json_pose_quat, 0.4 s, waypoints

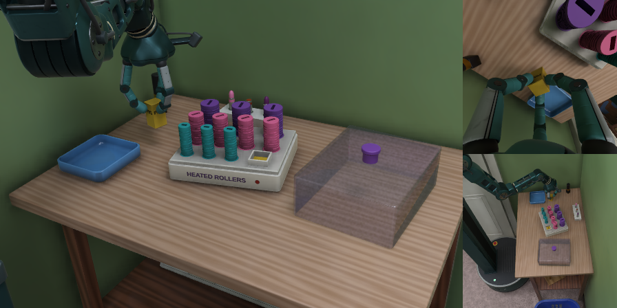R 522 161 894, 0 0 -100, -99 -14 0, 26, tips 0 -22 152, 15 9 152, -20 12 153. Camera -260 -420 1309, 77 41 -49, 44 -89 -5
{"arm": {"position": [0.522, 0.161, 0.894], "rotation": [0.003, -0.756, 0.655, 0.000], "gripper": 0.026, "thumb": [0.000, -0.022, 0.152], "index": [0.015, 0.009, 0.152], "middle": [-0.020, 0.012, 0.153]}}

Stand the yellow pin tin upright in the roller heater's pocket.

{"arm": {"position": [0.515, 0.130, 0.965], "rotation": [0.000, -0.712, 0.702, -0.001], "gripper": 0.011, "thumb": [0.000, -0.010, 0.147], "index": [0.005, 0.002, 0.146], "middle": [-0.006, 0.000, 0.145]}}
